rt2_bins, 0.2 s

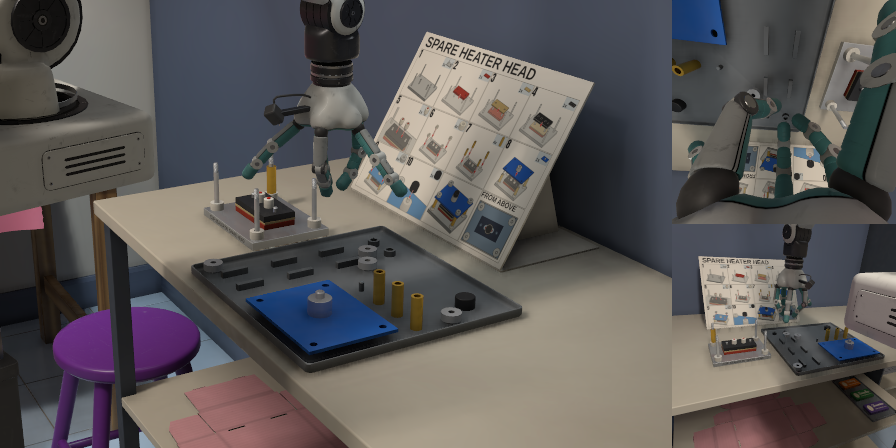R 538 20 123, 0 1 -100, 86 51 1, 21, tips 0 -19 146, 113 -36 129, 11 15 146, -11 15 147, -113 -37 129. Base. Camera -484 -1125 645, 63 69 -36, 74 -67 1

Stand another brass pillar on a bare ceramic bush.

0 117 94 124 128 128 128 220 128 128 128 128 128 128 128 128 128 128 128 128 128 128 128 128 128 128
